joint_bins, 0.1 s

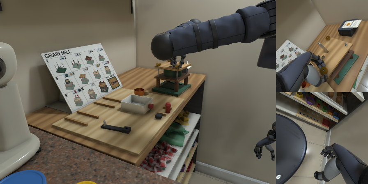R joints -24 11 -6 50 27 -10 -15, 96 -290 488, -37 0 -93, 93 0 -37, 60, tips 15 9 125, 21 84 126, 4 85 125, -12 85 122, -28 87 109. L joints 69 43 -73 124 43 -88 70, 498 120 1071, 0 -1 -100, -100 8 0, 24, tips 14 -25 124, 23 -65 125, 7 -64 126, -10 -40 65, -22 -39 59. Torso joints 800. Camera -155 956 1308, 71 -61 -35, -65 -76 -1

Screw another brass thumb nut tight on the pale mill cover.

127 127 130 129 126 128 128 160 128 128 128 128 128 128 128 128 128 128 128 128 128 128 128 128 140 130 129 140 156 93 55 129 124 127 128 129 127 128 130 127 128 128 128 128 128 128 128
